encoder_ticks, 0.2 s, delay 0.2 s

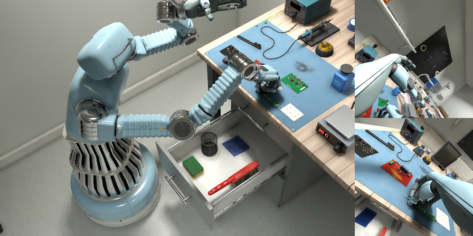R joints 104 14 -19 59 45 -89 -1, 733 128 470, -13 -13 -98, 68 71 -18, 4, tips 19 71 129, 24 91 123, 6 92 124, -11 63 88, -24 73 93. L joints 75 59 12 139 30 -90 127, 587 193 788, 63 -77 10, -75 -64 -16, 108, tips 16 -23 126, 25 -155 127, 7 -155 127, -11 -156 122, -28 -156 103. Torso joints 117. Camera 713 -888 1575, -20 59 -78, 98 20 -10
3230,2208,1827,2716,2561,1037,2034,4,19,71,129,24,91,123,6,92,124,-11,63,88,-24,73,93,2904,2722,2184,3630,2386,1020,3492,108,16,-23,126,25,-155,127,7,-155,127,-11,-156,122,-28,-156,103,117

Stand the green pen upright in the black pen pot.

3216,2231,1851,2793,2571,1009,2067,0,19,79,127,23,87,121,6,88,122,-11,63,88,-21,73,92,2904,2722,2183,3630,2385,1020,3492,108,16,-23,126,25,-155,127,7,-155,127,-11,-156,122,-28,-156,103,117
